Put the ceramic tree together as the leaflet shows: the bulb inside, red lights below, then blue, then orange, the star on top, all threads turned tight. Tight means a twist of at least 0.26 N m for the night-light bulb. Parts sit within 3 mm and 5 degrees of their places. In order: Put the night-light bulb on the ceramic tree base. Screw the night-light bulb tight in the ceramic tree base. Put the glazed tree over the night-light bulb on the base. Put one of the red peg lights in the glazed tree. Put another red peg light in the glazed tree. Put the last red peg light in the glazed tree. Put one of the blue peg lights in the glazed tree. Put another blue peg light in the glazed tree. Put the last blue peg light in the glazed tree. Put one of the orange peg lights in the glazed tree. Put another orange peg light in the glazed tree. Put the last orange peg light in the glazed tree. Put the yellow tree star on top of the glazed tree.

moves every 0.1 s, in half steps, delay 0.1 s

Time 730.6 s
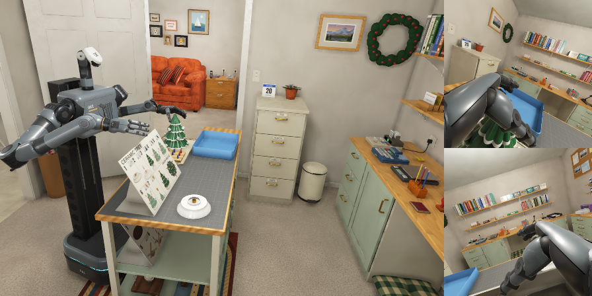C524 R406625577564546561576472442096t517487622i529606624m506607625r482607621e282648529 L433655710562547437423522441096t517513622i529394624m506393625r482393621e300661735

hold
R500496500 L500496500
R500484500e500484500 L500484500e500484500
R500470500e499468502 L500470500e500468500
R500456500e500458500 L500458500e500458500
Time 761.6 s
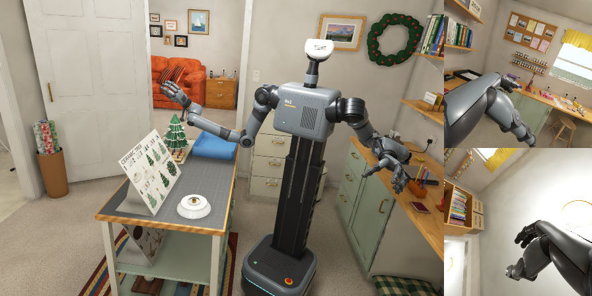C524 R423594643407469521507431428052t517512624i527581624m506581624r484581621e546659640 L653626475426547452457522588096t517513622i529394623m506393625r482393621e705632601

R450600553467488432500
R455604546466492431500
R460608542466496431500
R464610540467500430500
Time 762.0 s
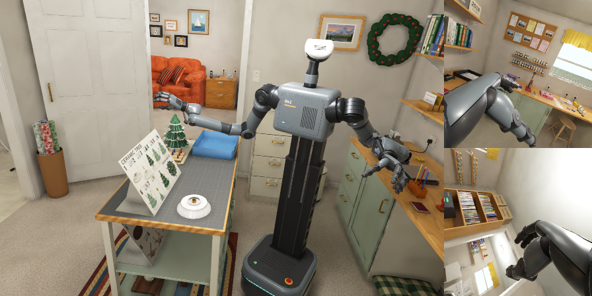C524 R412618654403521514475419447052t517512624i527581624m506581624r484581621e549653660 L653626475426547452457522588096t517513622i529394623m506393625r482393621e705632601

R466610540471504427500
R472610539475510425500
R478610538479516426500
R483606537481524427500
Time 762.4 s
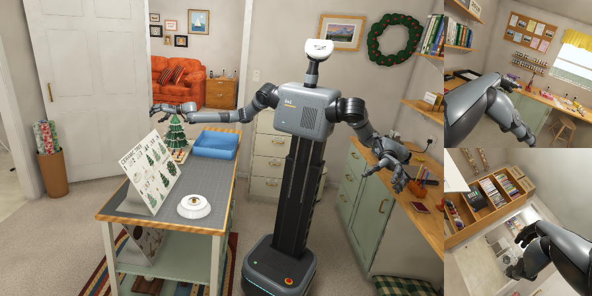C524 R406643662428569507433434466052t517512624i527581624m506581624r484581621e545636682 L653626475426547452457522588096t517513622i529394623m506393625r482393621e705632601

R486600537482530428500
R490592537483538434500
R495586538481542440500
R497588535481542447500
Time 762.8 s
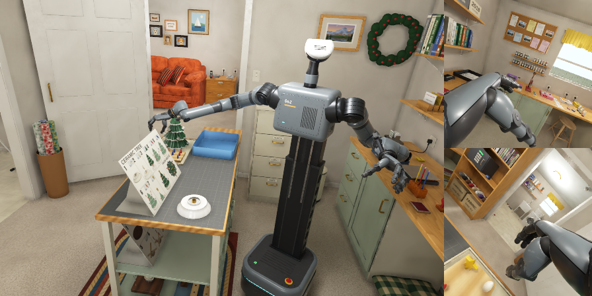C524 R405666671473596507404473493052t517512624i527581624m506581624r484581621e531616688 L653626475426547452457522588096t517513622i529394623m506393625r482393621e705632601

R496586529484536457500
R497576518491524474500
R501560506
R503536500
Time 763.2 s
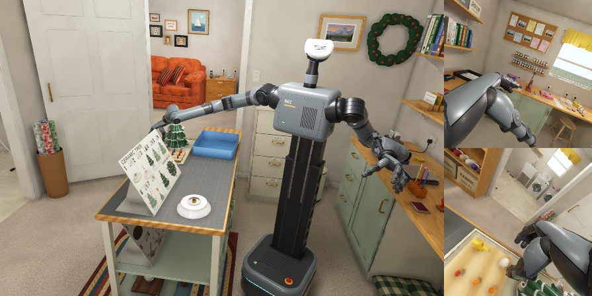C524 R405684676500600500401500516052t517512624i527581624m506581624r484581621e518616678 L653626475426547452457522588096t517513622i529394623m506393625r482393621e705632601

R501512498500500500500
R500500500500500500500
hold
R500502500t500504499i500497500m500497500r500497500
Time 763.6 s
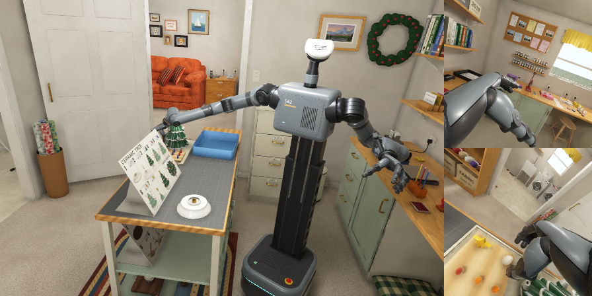C524 R405686676500600500401500516052t517512624i527581624m506581624r484581621e517618676 L653626475426547452457522588096t517513622i529394623m506393625r482393621e705632601

R502518501t500506499i500495500m500495500r500495500
R503536502t500505500r500495500
R503542502t500504500i500495500m500495500r500495500
R503538502t500503500i500495500m500495500r500495500
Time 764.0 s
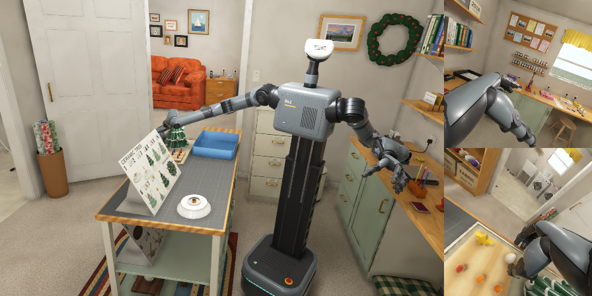C524 R406691676500600500401500516042t517518623i526576624m506576624r485576621e517620675 L653626475426547452457522588096t517513622i529394623m506393625r482393621e705632601

R502530501t500503500i500496500m500495500r500495500
R500518500t500503500i500496500m500495500r500495500
Rt500504500i500496500m500496500r500495500
Ri500496500m500495500r500495500
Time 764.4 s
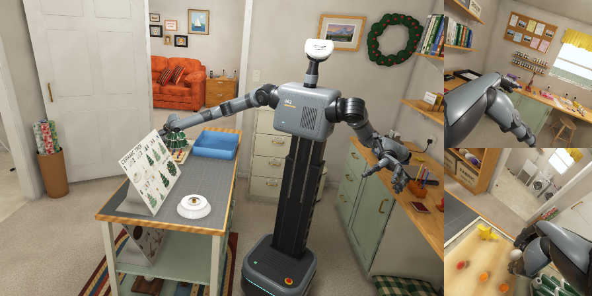C524 R406697676500600500401500516033t517521623i526571624m506570624r485570621e516623672 L653626475426547452457522588096t517513622i529394623m506393625r482393621e705632601

Rt500504500i500496500m500496500r500495500
R500500500t499504500i500496500m500495500r500494500
Rt499504500i500496500m500495500r500494500
Rt500504500i500496500m500495500r501494500
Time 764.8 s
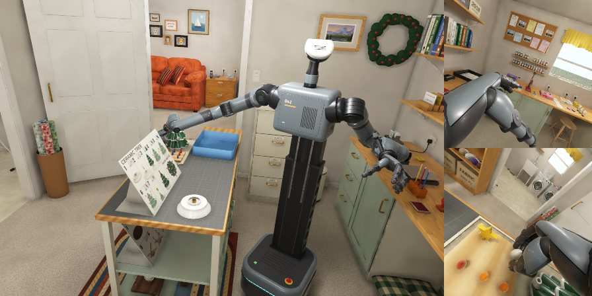C524 R406697676500600500401500516023t517526623i525566624m506564624r486563621e517623671 L653626475426547452457522588096t517513622i529394623m506393625r482393621e705632601

Rt500504500i500496500m500495500r501494500
Rt500504500i500496500m500495500r501494500
Rt500501500i500499500m500499500r500497500
Rt501506498i500497499m500499499r500500499
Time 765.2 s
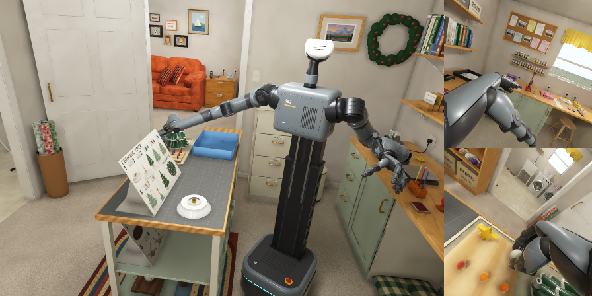C524 R406697676500600500401500516016t517528624i525562625m506560625r487555621e516623671 L653626475426547452457522588096t517513622i529394623m506393625r482393621e705632601

Rt501512496i500494498m500498498
Rt502516495i499492497m500496498r500501500
Rt502514496
Rt501509498i500494498r500499500
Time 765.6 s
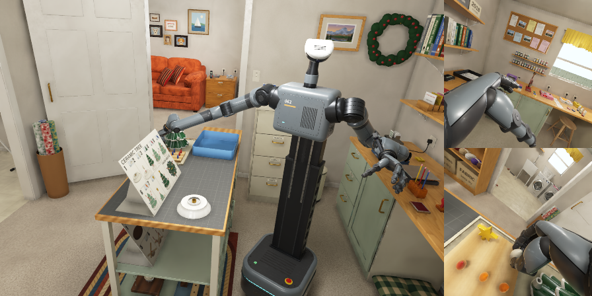C524 R406697676500600500401500516014t516531623i525562624m506560624r487556621e516623671 L653626475426547452457522588096t517513622i529394623m506393625r482393621e705632601

Rr500499500
hold
R500496500t502509498
R500478500
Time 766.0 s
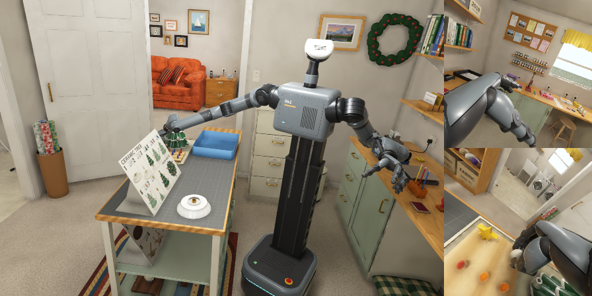C524 R406697676500600500401500516014t516530623i525562624m506560624r487555621e516623671 L653626475426547452457522588096t517513622i529394623m506393625r482393621e705632601

R502456497500498500500e511472530
R520442480500488500500
R543438457500474500500t501510497
R567450435498458499500
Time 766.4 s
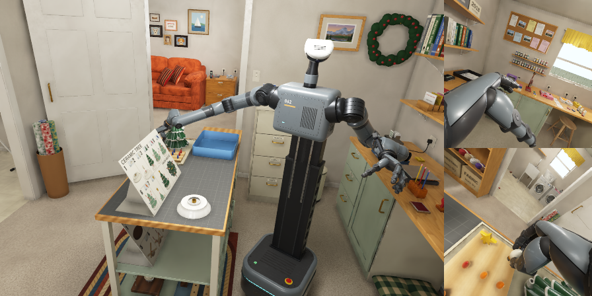C524 R409688673500600500400500510014t517530623i525562624m506560624r487555621e519618678 L653626475426547452457522588096t517513622i529394623m506393625r482393621e705632601

R581464418498448499500t502512497i499493498
R588476408498444499500t502513496i499492497m500495498
R588480405498442499500t502514496i499491497
R589482404500440497500
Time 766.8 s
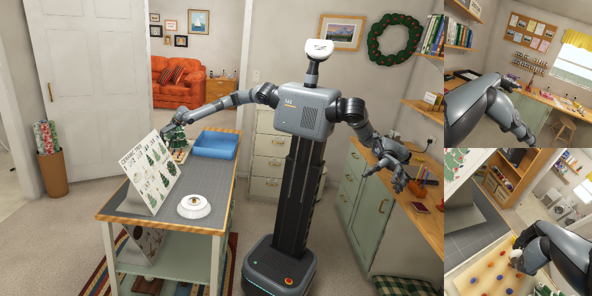C524 R426680656499600500404499472014t517531623i525562624m506560624r487555621e531611690 L653626475426547452457522588096t517513622i529394623m506393625r482393621e705632601

R588484405500440497500
R584486403500440497500e515482513
R581484398497440498500e507496505
R573486395497438498500e492496497
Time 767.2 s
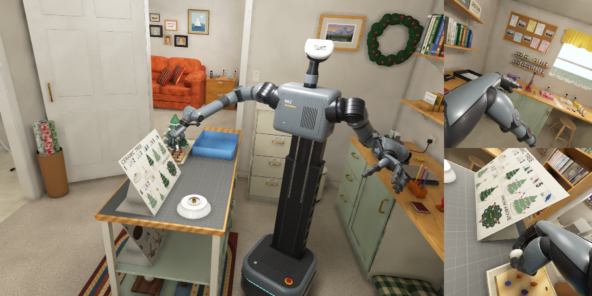C524 R444677635499600501425500434014t516531623i525562624m506560624r487555621e536605695 L653626475426547452457522588096t517513622i529394623m506393625r482393621e705632601

R569488390500436497500
R562490387500436497500
R557490386498434499500
R553490385498434499500
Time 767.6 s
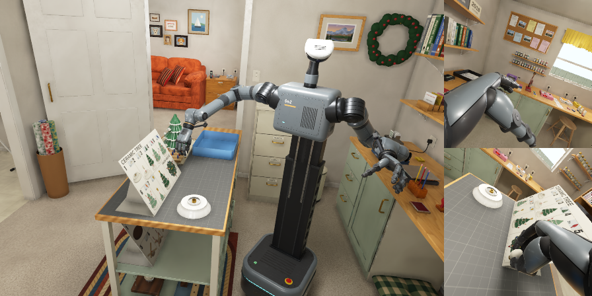C524 R459674612500600501462501407014t516531623i525562624m506560624r487555621e532604693 L653626475426547452457522588096t517513622i529394623m506393625r482393621e705632601

R552490382498434499500
R545492382498436499500
R539494380498434499500
R529494381498436499500
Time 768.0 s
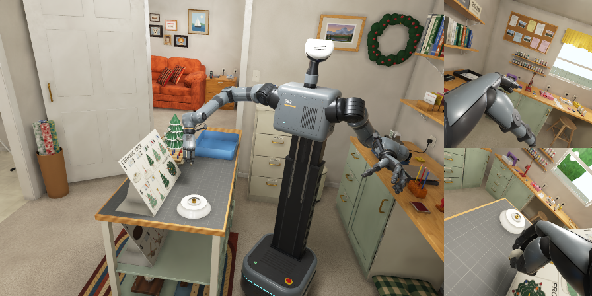C524 R470673587500600501510501400014t516531623i525562624m506560624r487555621e518604683 L653626475426547452457522588096t517513622i529394623m506393625r482393621e705632601

R523496381498438499500
R517498380498438499500
R513500379498438499500
R511502375498436499500
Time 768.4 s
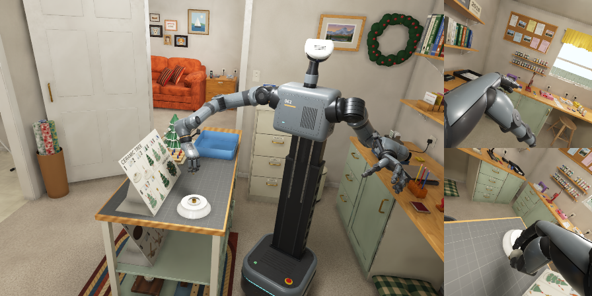C524 R474672562500600501553500415014t516531623i525562624m506560624r487555621e504612661 L653626475426547452457522588096t517513622i529394623m506393625r482393621e705632601

R511504375498436499500
R512508381497440500500
R511514392499446502500
R507526431499464502500
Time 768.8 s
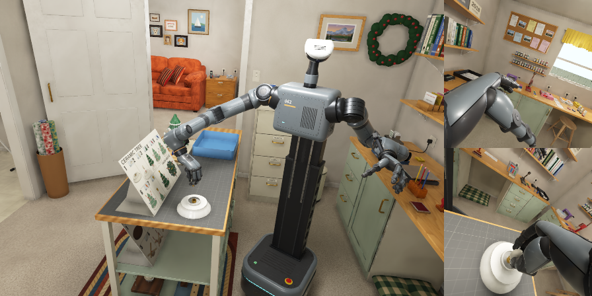C524 R477674537501600500586499448014t516531623i525562624m506560624r487555621e498620626 L653626475426547452457522588096t517513622i529394623m506393625r482393621e705632601

R503536468499482502500
R499530494
Rt503509498i500494498
R499502502
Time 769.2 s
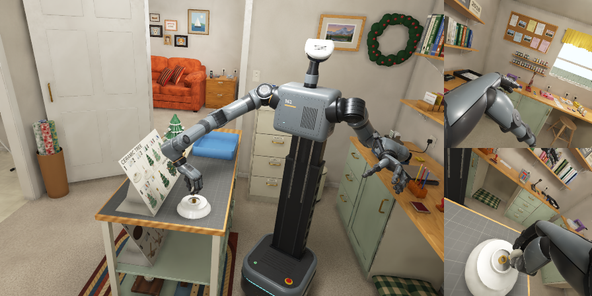C524 R477680530500600500592500460014t516531623i525562624m506560624r487555621e501620609 L653626475426547452457522588096t517513622i529394623m506393625r482393621e705632601

hold
Rt501510498m500496499
R502504501m500497499
R502508504
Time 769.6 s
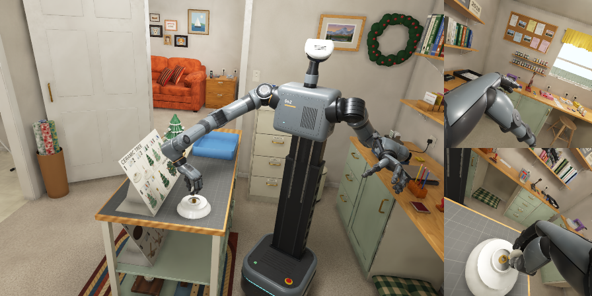C524 R477680530500600500591500459014t517530623i525562624m506559624r487555621e501620610 L653626475426547452457522588096t517513622i529394623m506393625r482393621e705632601

R502510504
R502512504
R500512503
R502510501
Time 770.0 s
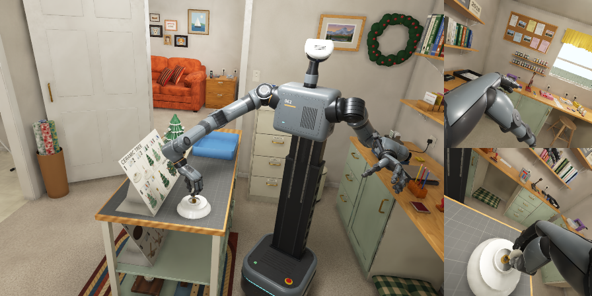C524 R478683531500600500591500459014t517530624i525562624m506560624r487555621e501621610 L653626475426547452457522588096t517513622i529394623m506393625r482393621e705632601

R503510502
R503510502
R499510502
R499512502
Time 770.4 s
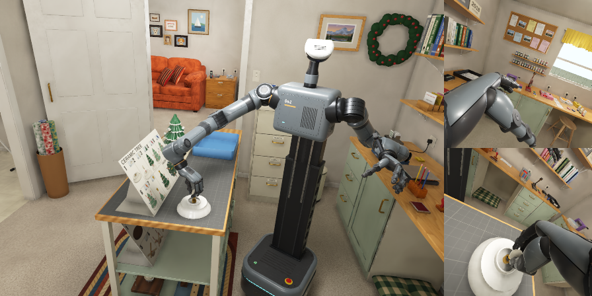C524 R478685531500600500591500459014t517530624i525562624m506560624r487555621e501622610 L653626475426547452457522588096t517513622i529394623m506393625r482393621e705632601

R500512500
R500512500
R500510500
R503510500
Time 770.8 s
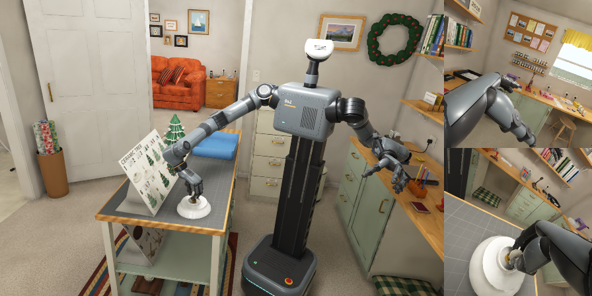C524 R478688531500600500591500459014t517530624i525562624m506560625r487555621e502623609 L653626475426547452457522588096t517513622i529394623m506393625r482393621e705632601

R500508500
R500500500t501511497m500495498
Rt501512497i499493499
hold
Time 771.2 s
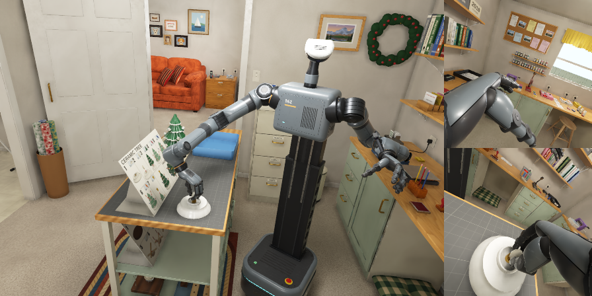C524 R478688531500600500591500459014t517531623i525562624m506560624r487555621e502623609 L653626475426547452457522588096t517513622i529394623m506393625r482393621e705632601

Ri499493498
hold
hold
R498500499501526498500t501509497i500494498
R498502499501556498500
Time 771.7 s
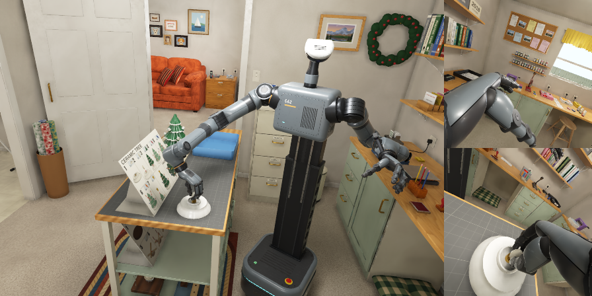C524 R478688531500600500591500457014t517531623i525562625m506560625r487555621e502623609 L653626475426547452457522588096t517513622i529394623m506393625r482393621e705632601

R499502502502584501500t501510497
R496502502500600503500t501512497i500493498
R496502502499604502500t501513497i499492498m500495498
R496502502499602502500t502514496
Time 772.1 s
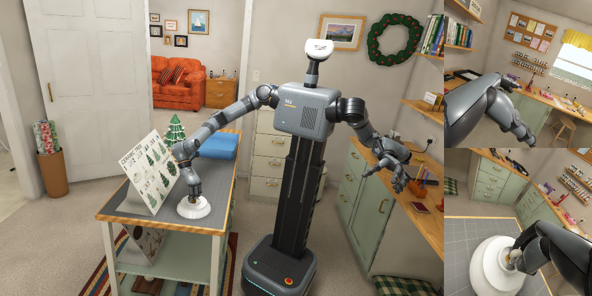C524 R478688531500600501548501412014t517531623i525562625m506560624r487555621e503628626 L653626475426547452457522588096t517513622i529394623m506393625r482393621e705632601

R497502500499598502500i499491497m500494497
R497502500499598502500
R498502499499602502500e554562517
R497502500500606503500
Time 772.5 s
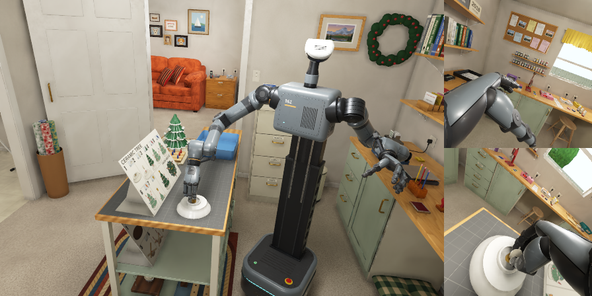C524 R478688531501600501477501403013t517531623i525562625m506560624r487555621e508633640 L653626475426547452457522588096t517513622i529394623m506393625r482393621e705632601

R499502502500610503500
R499502502500610503500
R499502502500610503500
R499502502502610504500
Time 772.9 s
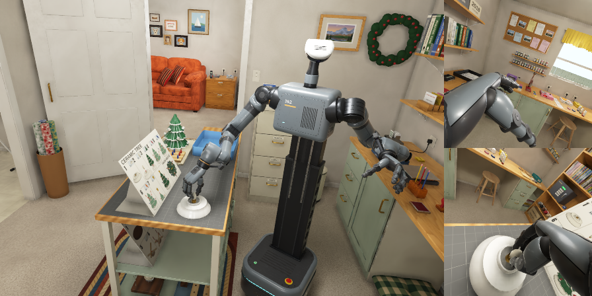C524 R478688531501600499414501449013t517531623i525561624m506560624r487555621e521647634 L653626475426547452457522588096t517513622i529394623m506393625r482393621e705632601

R499502502502610504500
R500502500503608502500e532500393
R500502500503598502500
R502502501503580502500
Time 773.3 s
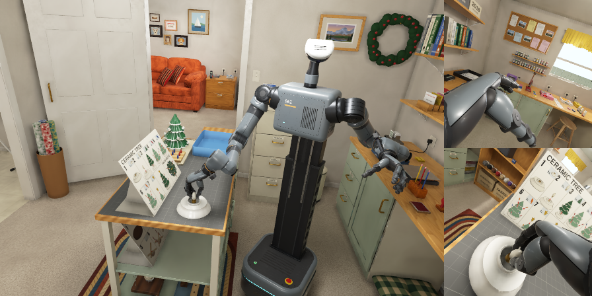C524 R478688531500600499403500526013t516531623i525561624m506560624r487555621e531652613 L653626475426547452457522588096t517513622i529394623m506393625r482393621e705632601

R502500501502552501500
hold
hold
R500500503500500500500t501508498i500495499m500496499
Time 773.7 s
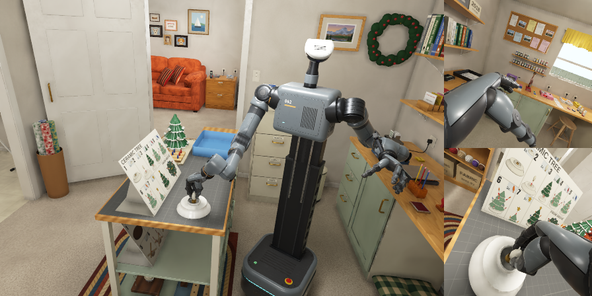C524 R478688531499600499416500555013t516531623i525561624m506560624r487555621e534649601 L653626475426547452457522588096t517513622i529394623m506393625r482393621e705632601

Rt501504499i500498499m500498499
Rt499500500i500499500m500500499
Rt500499500i500501500m500501500r500501500
R499498502501496498500t500499500i500501500m500502500r500502500
R499498502501474498500t500498500i500502500m500502500r500503500
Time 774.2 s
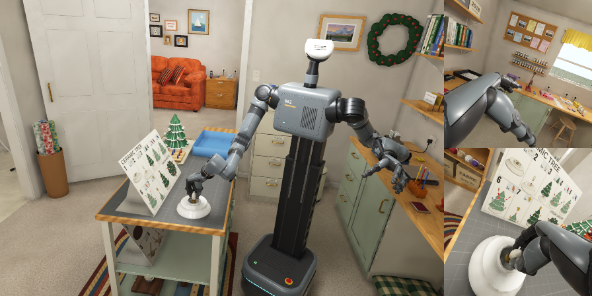C524 R478688531499600499416500555016t516529623i525563625m506561624r487556621e534649601 L653626475426547452457522588096t517513622i529394623m506393625r482393621e705632601

R497500500500446500500t500497500i500503500m500503500r500504500
R499500502498422499500t500495500i500505500m500506500r499510500e477514584
R499500502498404499500m500506500r499511500
R499500502498396499500t500499500
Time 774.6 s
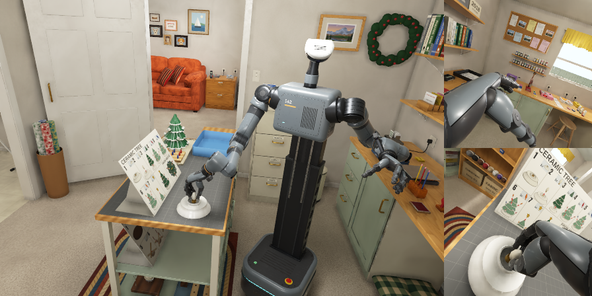C524 R478688531500600500403500522023t516526624i525566625m506565624r486561621e531652611 L653626475426547452457522588096t517513622i529394623m506393625r482393621e705632601

R498498499498394499500i500501500e460484597
R498498499498394499500
R498498499498394499500
R498498499497394498500
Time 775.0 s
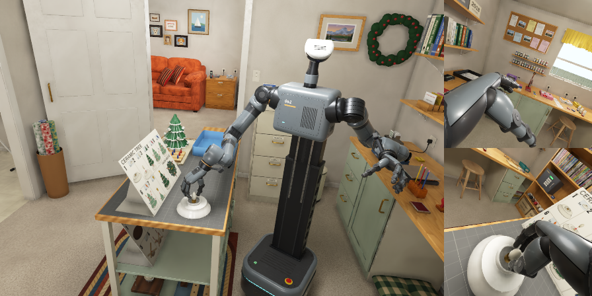C524 R478688531500600501415500448028t516524624i525569625m506569624r485569621e523649631 L653626475426547452457522588096t517513622i529394623m506393625r482393621e705632601

R498498499498394496500
R498498499498396496500
R497496498498400496500
R497496498498400496500
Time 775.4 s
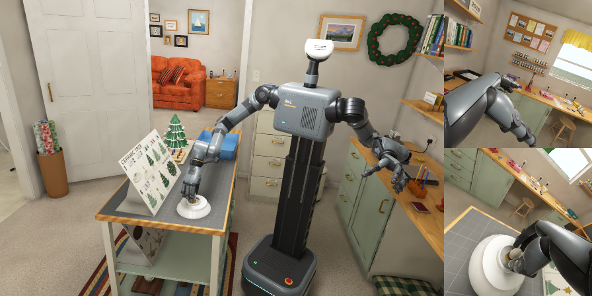C524 R478689531500600501476501403028t516524624i525569625m506569624r485569621e510636640 L653626475426547452457522588096t517513622i529394623m506393625r482393621e705632601

R498496496498400496500
R501494496497396498500
R501494496498394496500
R502496497500394497500
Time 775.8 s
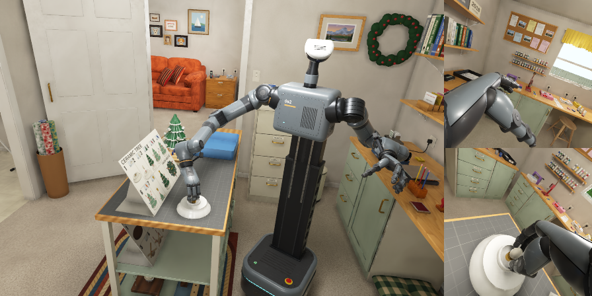C524 R477689531499600501549501413028t516524624i525569625m506569624r485569621e502627629 L653626475426547452457522588096t517513622i529394623m506393625r482393621e705632601

R503496495500396497500
R503496495500410497500
R502496497501424498500
R503496500503454500500
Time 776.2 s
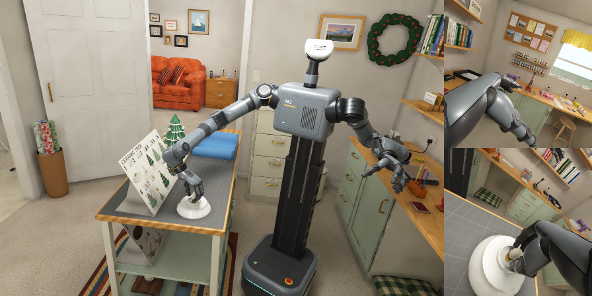C524 R478688530500600499595499468028t516524624i525569625m506569624r485569621e502621605 L653626475426547452457522588096t517513622i529394623m506393625r482393621e705632601

R502496501502482501500
hold
R499498502
Rt500502500i500498500m500499500r500498500
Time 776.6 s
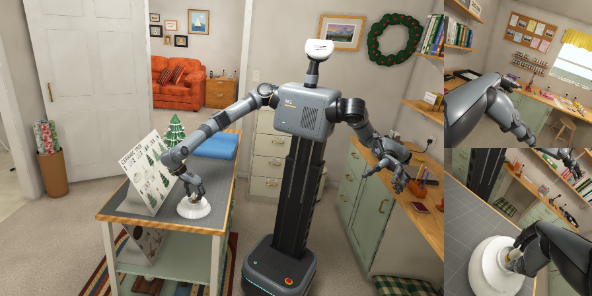C524 R478688531500600500599500488028t516524624i525569625m506569624r485569621e504619597 L653626475426547452457522588096t517513622i529394623m506393625r482393621e705632601

Rt500506500i500495500m500496500r500495500
R500500500
Rt500504500i500495500m500496500r500495500
Rt500504500i499495500m500496500r500495500
